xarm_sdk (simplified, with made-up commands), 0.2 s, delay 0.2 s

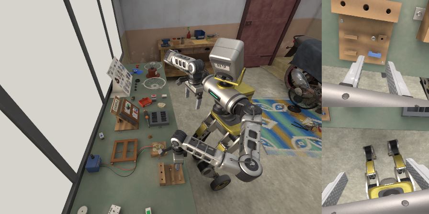R 278 23 300, 0 0 -100, 0 -100 0, 110. L 457 220 68, 1 0 -100, -34 -94 0, 41. Base. Camera 652 597 808, -23 -74 -63, -94 34 -5
right.set_servo_cartesian([278.4, 22.9, 299.6, -180.0, -0.1, 0.0])
right.set_gripper_position(850)
left.set_servo_cartesian([456.8, 220.4, 68.0, -180.0, -0.4, -19.9])
left.set_gripper_position(316)
base.move(0.0, 0.0, 0.0)

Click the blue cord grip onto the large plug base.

right.set_servo_cartesian([278.6, 22.6, 299.6, -180.0, -0.1, 0.0])
left.set_servo_cartesian([455.7, 222.5, 54.2, -179.9, -0.2, -19.9])
